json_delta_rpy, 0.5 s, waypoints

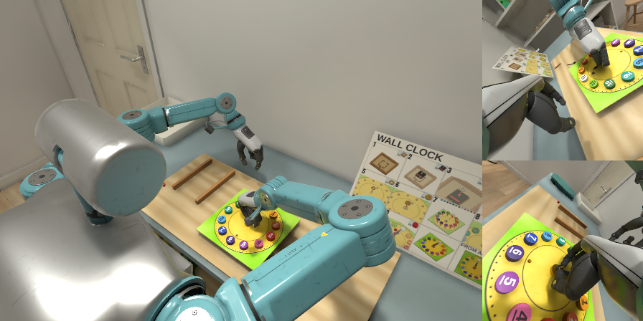R 479 -9 52, 0 0 -100, 31 95 0, 3, tips 19 33 107, 18 57 107, 6 45 63. L 626 101 125, 0 -1 -100, -8 100 -1, 19, tips 15 -23 124, 15 -71 125, 6 -43 74. Base. Camera -9 -421 801, 58 52 -62, 64 -77 -4

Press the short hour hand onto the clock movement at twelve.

{"right": {"position": {"x": -0.7, "y": -2.5, "z": -3.4}, "rotation": {"roll": -0.1, "pitch": 0.0, "yaw": 0.0}, "grip": 0.00, "thumb": {"thumb_x": -0.1, "thumb_y": 6.4, "thumb_z": -2.3}, "index": {"index_x": 1.6, "index_y": -8.0, "index_z": -4.1}, "middle": {"middle_x": 0.0, "middle_y": 0.1, "middle_z": 0.0}}, "left": {"position": {"x": 0.1, "y": -0.1, "z": 0.0}, "grip": 0.20, "thumb": {"thumb_x": 0.1, "thumb_y": 0.2, "thumb_z": 0.0}, "index": {"index_x": -0.1, "index_y": 1.2, "index_z": -0.1}, "middle": {"middle_x": -0.3, "middle_y": -0.5, "middle_z": -0.2}}}
